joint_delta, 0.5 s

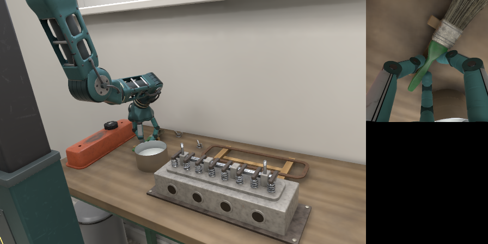R joints 1 6 77 41 -82 87, 410 65 27, 1 1 -100, -7 -100 -1, 25, tips 0 -12 154, 22 13 153, -22 12 152. Torso joints 828. Base. Camera -377 -603 498, 79 49 -37, 49 -87 -10

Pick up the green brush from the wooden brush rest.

R499491558495462534499t500529481i498499500m502499499 B500500500
